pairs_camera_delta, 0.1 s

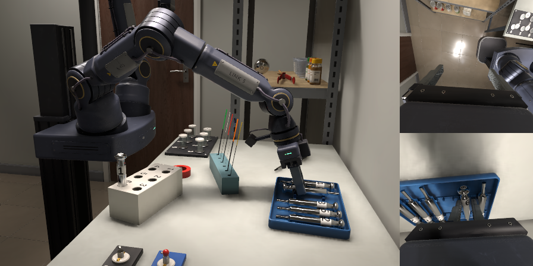R 251 134 839, 31 94 14, 28 -24 93, 23. L -149 -505 1588, -1 97 25, -13 25 -96, 110. Base. Camera 362, 0 -97 -25

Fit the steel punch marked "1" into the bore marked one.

R: position x=-5 y=-25 z=-8 rotation rx=+2.0 ry=+1.7 rz=+1.5 grip=+10 | L: position x=+0 y=+0 z=+0 rotation rx=+0.0 ry=+0.0 rz=-0.1 | base forward=+0 left=+0 turn_left=+0.0
